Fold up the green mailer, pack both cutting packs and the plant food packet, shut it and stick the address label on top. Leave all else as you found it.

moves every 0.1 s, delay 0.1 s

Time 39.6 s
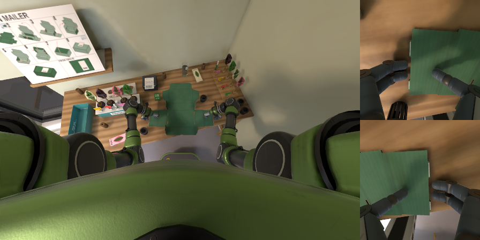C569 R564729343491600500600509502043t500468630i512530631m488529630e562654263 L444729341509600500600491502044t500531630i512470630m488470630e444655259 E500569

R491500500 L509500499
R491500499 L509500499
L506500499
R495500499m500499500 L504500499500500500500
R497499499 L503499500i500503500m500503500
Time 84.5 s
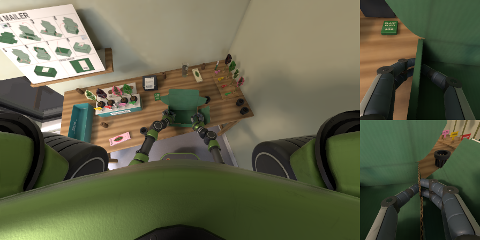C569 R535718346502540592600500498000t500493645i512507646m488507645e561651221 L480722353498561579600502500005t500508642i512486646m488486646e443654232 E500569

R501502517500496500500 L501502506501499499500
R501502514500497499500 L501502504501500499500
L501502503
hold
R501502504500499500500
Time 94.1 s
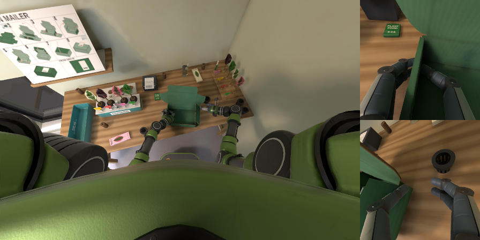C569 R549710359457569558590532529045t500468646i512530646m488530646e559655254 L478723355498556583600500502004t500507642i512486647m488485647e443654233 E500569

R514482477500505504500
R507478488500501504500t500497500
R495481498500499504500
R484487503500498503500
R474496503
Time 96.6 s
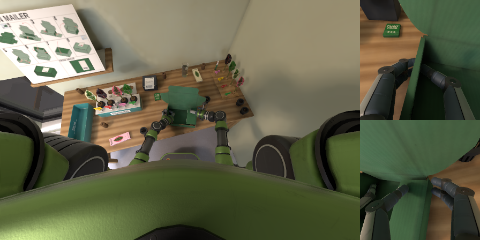C569 R531713353471572563596525514043t500469645i512530646m488529646e556655239 L478723355498556583600500502004t500507642i512487646m488486647e443654233 E500569

R496513497499509488500t500520493i500485496m500486496
R496514496499509489500t500515496i500483496m500483496
R495514495499509489500t500506500i500488498m500488498
R495514495499508491500t500499503i500493500m500493500 L500507499
R494515496498506493500t500493504i500497500m500497500
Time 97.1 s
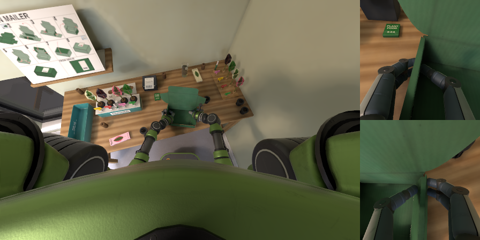C569 R531717353493575565600509501014t500488640i512520645m488520645e558654234 L478723355499556583600500502004t500507642i512487646m488486647e443654233 E500569

R495513498498505495500t500492503i500498500m500499500
R496511499499503496500t500493502i500499500m500499500
R497508500499502497500t500495501i500499500m500500501
Rt500496501i500499500
R498503500i500499500m500499500
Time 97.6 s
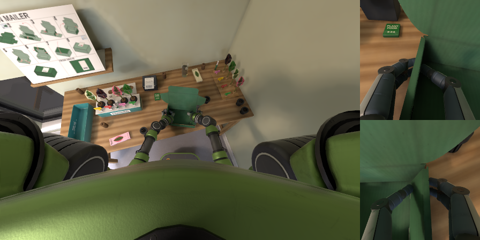C569 R530721352502576565600502495028t500477644i512524646m488523646e560654233 L478723355499556583600500502004t500507642i512487646m488486647e443654233 E500569

R498502500500500500500m500500499
Ri500499500
Rt500499500i500499500
Rt500501500i500498500m500498500
R499502500t500509497i500491497m500491498
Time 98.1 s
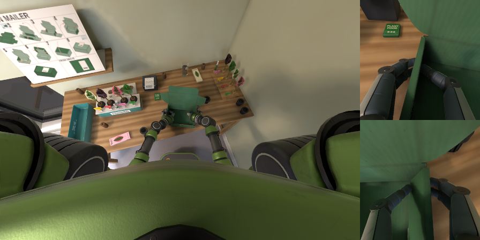C569 R530721352503576565600501495032t500475645i512525647m488525646e560654233 L478723355499556583600500502004t500507642i512487646m488486647e443654233 E500569

R499503500t500519494i500484495m500485496
R500504500t500524490i500479493m500480493
R500504500t500518492i500480493m500481493
R500504499t500512495i500477492m500478492
R500503499499499501500t500510496
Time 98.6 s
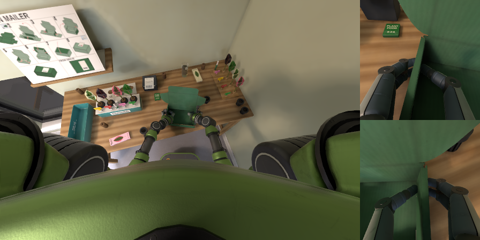C569 R530722352503576565600501494013t500489640i512520645m488519645e559654233 L478723355499556583600500501004t500507642i512487646m488486647e443654233 E500569

R501503499t500510497
R501503499499499502500i500481493m500482494
R501503499499498502500t500511496
R501503499500498503500t500512495m500484494
R501503499
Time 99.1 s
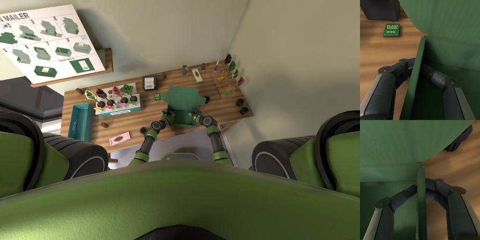C569 R532722351501576565600503496010t500488642i512516645m488515645e559654233 L478723355499556583600500501004t500507642i512487646m488486647e443654233 E500569

R501503499500498502500
R501503499499498502500t500514494i500482493m500483493
R501503499
hold
R500503499499500500500
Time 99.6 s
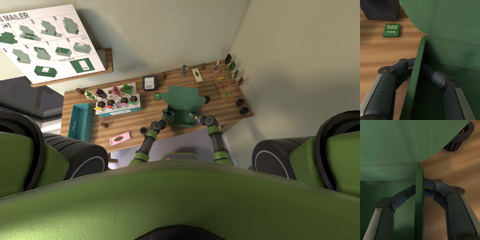C569 R533722351497576565600505498008t500488642i512514644m488513644e559654233 L478723355499556583600500501004t500507642i512487646m488486647e443654233 E500569

hold
hold
hold
hold
R498504500499502498500
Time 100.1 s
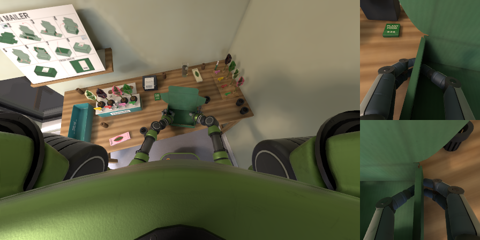C569 R533722351498576565600505498004t500491641i512512644m488512644e559654233 L478723355499556583600500501004t500507642i512487646m488486647e443654233 E500569

R497504500499504495500t500512495i500484493m500485494
R496505500499505494500
R496505500499505494500
hold
hold
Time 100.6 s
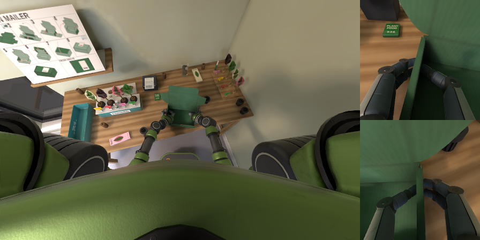C569 R532722352507576565600498492003t500491641i512513644m488512644e560654233 L478723355499556583600500501004t500507642i512487646m488486647e443654234 E500569

Rt500510496i500483493
hold
hold
R499503500504497503500t500507498i500485494m500486494
R500502500509495505500t500505499i500486494m500488495
R499501499514497502500t500504500i500487495
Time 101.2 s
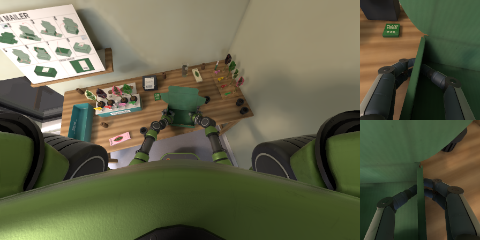C569 R532722351506575566600499492004t500491641i512513644m488512644e560654233 L478723355499556583600500501004t500507642i512487646m488486647e443654234 E500569

R498502499516501498500t500504499i500488495m500490496
R497503500516502497500t500504499i500489496m500491497
R498505500514502498500
R498508500510500499500t500503499i500490495m500492497
R498511500508500499500
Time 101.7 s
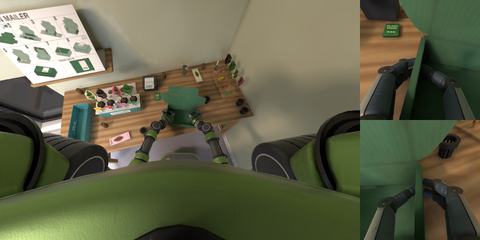C569 R533722351507560580600500492004t500490643i512512645m488512644e561653229 L478723355499556583600500501004t500507642i512487646m488486647e443654234 E500569

R498514500t500507497i500494498m500494499
R498516500507500499500
hold
Rt500505497
R500520498i500492497
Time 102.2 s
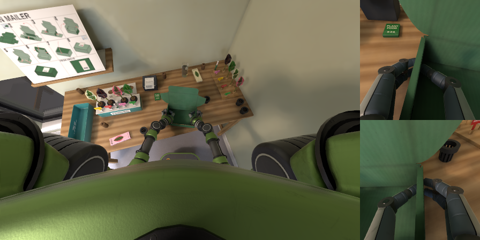C569 R532721353505556583600499494005t500491642i512514646m488513645e561653230 L478723356499556583600500501004t500507642i512487646m488486647e443655235 E500569

hold
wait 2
R500517497501503499500t500502499i500496499m500496499 L499506499501503500500t500497499i500506498m500507498
R500514497500504499500t500500501i500499500m500499500 L498505498500505502500t500500501i500501500m500501500
R500512497499504499500t500499500i500501500m500501500 L498504498500505502500t500502500i500499500m500499500
R500510498499504500500 L498502498499504501500t500503500i500498500m500497500
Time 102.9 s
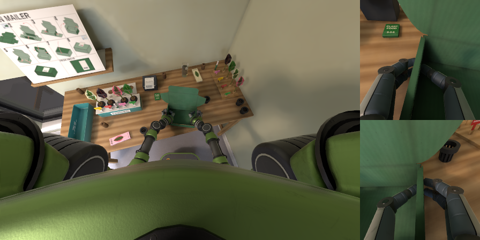C569 R532721353506557582600498494006t500491642i512514646m488513645e561653230 L478723356499556583600501500005t500508643i512486647m488485647e443655235 E500569

R499505499498503501500 L498498499496503499500i500498499
R498501500495502502500 L498494500492503499500
R497498501492502503500t500503499 L498492501489503499500
R498495503492500501500t500504499 L498493502487502500500t500499499
Rt500504499 L499495501490501500500
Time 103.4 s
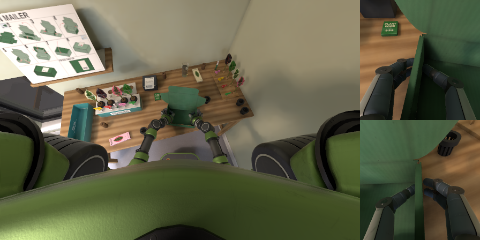C569 R533722350508565575600498491009t500488643i512515646m488514645e561653228 L478722354501563578600503497012t500512643i512484646m488482647e444654233 E500569

R501498500497500500500
Rt500503498 Lt500498499
Ri500499500 L500500499
Lt500497499
R500500499
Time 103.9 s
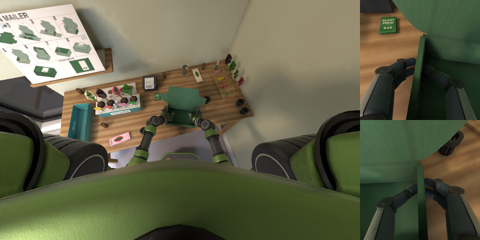C569 R533722351508569571600498491007t500490642i512515646m488515645e561654229 L478721354501570572600502496012t500512643i512484646m488482647e444655234 E500569

Rt500493504i500502501m500498501 Lt500506502i500504500m500507499
R500500499498500500500t500492504 L500500499499500500500t500507503
Rm500497501 L500500499498500500500
Rm500496500 Li500504500m500500499
Rt500503499i500497499m500498499 Lt500499500i500499500m500502499
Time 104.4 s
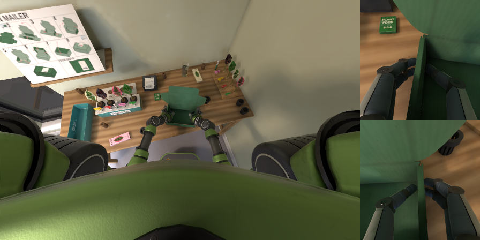C569 R533722351508570571600498491014t500484645i512517647m488514647e561654230 L478722354501570571600502496015t500518645i512486646m488486647e445655235 E500569

Rt500509497i500493498m500494497 Lt500493498i500503499m500506498
R499500499503500500500t500514494i500489496m500490495 L500500499503500500500t500488495i500508497m500511496
R499502498509500500500t500512495m500490496 L500502499509500499500t500485494i500512495m500514495
R499504498513500499500i500491497m500489496 L501504498513500499500t500489495
R499505497514500499500i500491497 L501505497514500499500t500492497i500511496m500514495
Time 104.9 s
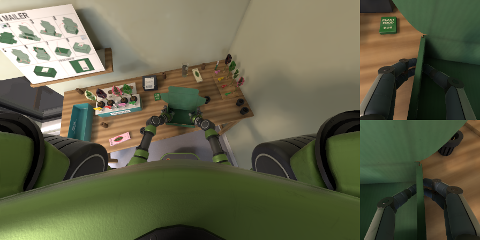C569 R533722351508568572600498491004t500490643i512513645m488512646e561654229 L477722354501569573600502496007t500512643i512488646m488488646e445655234 E500569

R499506497512500499500 L501506497512500499500t500494498i500511496
R499509497509500499500i500490496 L501508497509500499500
R500514497507500499500t500508497i500491497 L501512497507501499500i500511495
R499517498 L501515498506502499500t500493497i500509496m500512496
R499518497m500490496 L500515497
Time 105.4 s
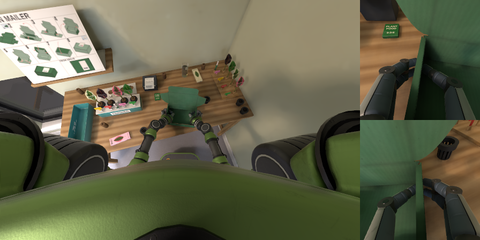C569 R533722352509558581600497491004t500490643i512512646m488511646e561653230 L477723356500558581600503498005t500510643i512489646m488488646e444655234 E500569

R500520496 L500515497504502497500i500510496
Ri500490496
hold
hold
hold
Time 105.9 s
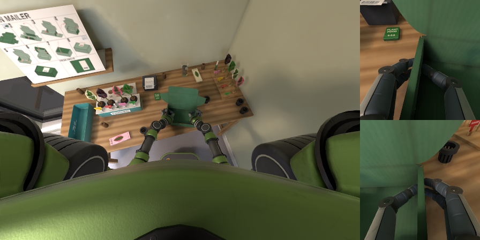C569 R532721354508555583600498492004t500492642i512514647m488514646e561654231 L477723357498554584600506498004t500509642i512487646m488488646e443655235 E500569

R501515496 L500510497500502496500
R500509498500501500500 L501506498500501498500
R500504499 L501502499500501499500
R499500501 L502499500501500498500
R498499503503500502500m500489496 L502499501502501499500t500493497i500510496
